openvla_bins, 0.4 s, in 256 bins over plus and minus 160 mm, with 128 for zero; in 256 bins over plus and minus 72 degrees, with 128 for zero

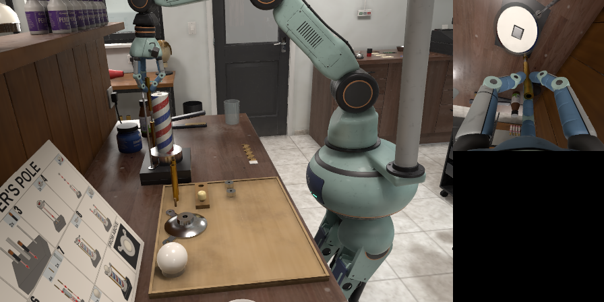R -245 -197 1087, -4 93 36, -100 -4 0, 8, tips 0 -14 146, 10 4 146, -10 5 145. Base. Camera 494, -3 -92 -39

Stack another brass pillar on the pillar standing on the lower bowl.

129 153 139 128 128 128 0 128 129 127 128 128 128 127 128 129 128 128 128
